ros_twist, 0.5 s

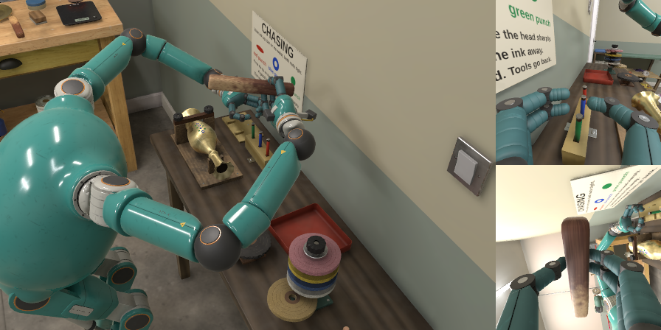R 543 -153 396, 20 98 1, -13 3 -99, 26, tips 0 -23 145, 12 21 146, -12 21 146. L 621 87 139, 21 -97 -11, -98 -21 0, 22, tips 0 20 130, 12 -19 130, -12 -19 131. Base. Camera 3 -1144 1092, 33 69 -64, 90 -43 1

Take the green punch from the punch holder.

right_twist: {linear: {x: 0.000, y: 0.000, z: 0.000}, angular: {x: 0.00, y: 0.00, z: 0.00}}
right_gripper: {position: 0.011}
right_thumb: {thumb_x: 0.000, thumb_y: 0.000, thumb_z: 0.000}
right_index: {index_x: 0.000, index_y: 0.000, index_z: 0.000}
right_middle: {middle_x: 0.000, middle_y: 0.000, middle_z: 0.000}
left_twist: {linear: {x: 0.000, y: -0.001, z: -0.092}, angular: {x: 0.00, y: -0.04, z: -0.02}}
left_gripper: {position: 0.023}
left_thumb: {thumb_x: 0.000, thumb_y: 0.000, thumb_z: 0.000}
left_index: {index_x: 0.000, index_y: 0.000, index_z: 0.000}
left_middle: {middle_x: 0.000, middle_y: 0.000, middle_z: 0.000}
cmd_vel: {linear: {x: 0.000, y: 0.000}, angular: {z: 0.000}}
